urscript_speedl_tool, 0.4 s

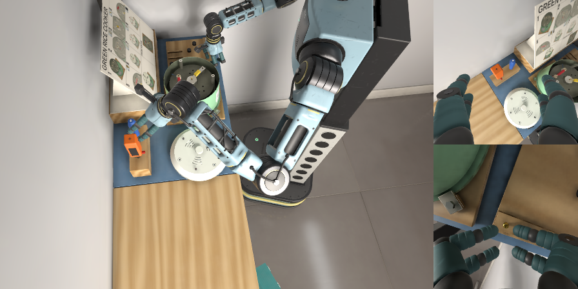R 6 1170 988, 0 100 -1, -50 1 87, 19, tips 19 -17 109, 19 17 109, -19 17 109, -19 -17 109. L -180 804 469, -51 82 27, 46 0 89, 112, tips 19 66 131, 19 -66 131, -19 -66 131, -19 66 131. Base. Camera 1971, 2 90 43, 100 -2 0

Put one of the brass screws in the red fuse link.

speedl(in_tool([-0.001, 0.001, 0.018, -0.01, 0.00, 0.00]), a=5) # right
rq_move(214) # right
set_thumb([0.000, 0.000, 0.000]) # right
set_index([0.000, 0.000, 0.000]) # right
set_middle([0.000, 0.000, 0.000]) # right
set_ring([0.000, 0.000, 0.000]) # right
speedl(in_tool([0.000, 0.000, 0.000, 0.00, 0.00, 0.00]), a=5) # left
rq_move(0) # left
set_thumb([0.000, 0.000, 0.000]) # left
set_index([0.000, 0.000, 0.000]) # left
set_middle([0.000, 0.000, 0.000]) # left
set_ring([0.000, 0.000, 0.000]) # left
set_base([0.000, 0.000, 0.000])
